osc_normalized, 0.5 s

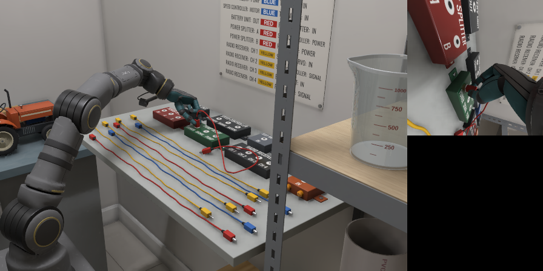R 583 118 42, 4 -66 -75, 100 0 6, 0, tips 11 33 103, 13 51 105, 6 38 52. Base. Camera -135 -864 511, 56 73 -39, 80 -61 0

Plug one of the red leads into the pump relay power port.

[0.007, 0.002, 0.050, -0.001, -0.021, 0.002, 0.93, -0.038, -0.150, 0.062, -0.035, 0.180, 0.075, 0.000, 0.000, 0.000, 0.000, 0.000, 0.000]
